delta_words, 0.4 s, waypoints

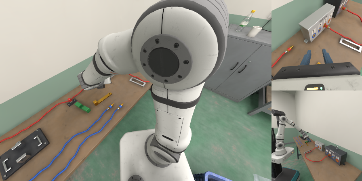R -193 451 439, 1 72 70, 99 -8 7, 40. Base. Camera 561, 0 79 62, 100 0 0

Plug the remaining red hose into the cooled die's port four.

R left 108 down 16 near 22 tipaway 5 cw 25 tipright 1 B500500500
